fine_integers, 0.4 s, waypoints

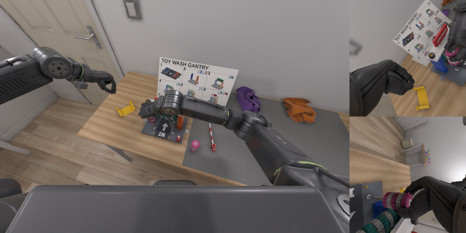R 444 125 159, 53 13 -84, -24 97 0, 33, tips 14 14 105, 20 60 105, 6 60 105, -8 36 47, -18 35 43. L 499 281 254, -1 1 -100, -82 57 1, 0, tips 13 -37 103, 21 -43 105, 5 -42 105, -8 -35 51, -18 -34 46. Base. Head 0 56. Camera 124 2 622, 55 0 -83, 1 -100 0
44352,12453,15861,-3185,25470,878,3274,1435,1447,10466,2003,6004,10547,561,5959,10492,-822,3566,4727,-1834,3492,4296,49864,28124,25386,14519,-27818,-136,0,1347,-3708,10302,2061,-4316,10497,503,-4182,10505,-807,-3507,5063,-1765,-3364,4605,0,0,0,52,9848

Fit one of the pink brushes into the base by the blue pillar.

44298,12500,14706,-3226,25578,771,1780,1435,3747,9866,1902,4829,10263,483,4909,10215,-842,3491,4794,-1806,3502,4299,49864,28134,25384,14521,-27821,-143,0,1369,-3905,10228,2032,-4164,10463,474,-4093,10432,-819,-3494,4980,-1736,-3365,4619,26,6,2,57,9848
